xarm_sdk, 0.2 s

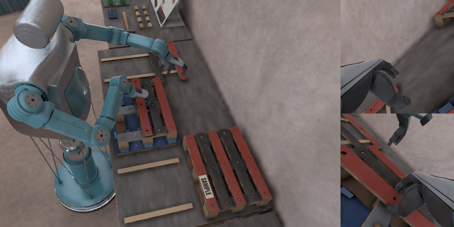R 403 104 118, -1 1 -100, 95 30 0, 40, tips 15 17 124, 21 72 126, 4 72 125. L 580 320 148, 0 0 -100, -96 -28 0, 69, tips 15 -5 124, 21 -89 126, 4 -88 126. Base. Camera 557 -851 1245, 0 63 -78, 100 6 5
right.set_servo_cartesian([402.9, 104.0, 118.0, -179.7, -0.4, 107.5])
right.set_gripper_position(353)
right.move_thumb(15.1, 17.4, 124.5)
right.move_index(21.3, 72.0, 125.6)
right.move_middle(3.8, 72.3, 125.4)
left.set_servo_cartesian([579.6, 320.3, 148.1, 179.7, 0.0, -73.5])
left.set_gripper_position(608)
left.move_thumb(14.9, -4.9, 123.9)
left.move_index(20.9, -88.9, 125.8)
left.move_middle(3.9, -88.3, 125.8)
base.move(0.0, 0.0, 0.0)

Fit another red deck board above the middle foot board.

right.set_servo_cartesian([402.9, 104.0, 112.1, -179.8, -0.4, 107.5])
right.set_gripper_position(215)
right.move_thumb(16.2, 35.6, 121.4)
right.move_index(21.0, 60.5, 123.0)
right.move_middle(3.9, 65.4, 123.5)
left.set_servo_cartesian([579.5, 320.4, 148.2, 179.7, 0.0, -73.5])
left.set_gripper_position(613)
left.move_index(20.9, -89.1, 125.7)
left.move_middle(4.0, -88.5, 125.8)
base.move(-0.1, 0.2, 0.0)
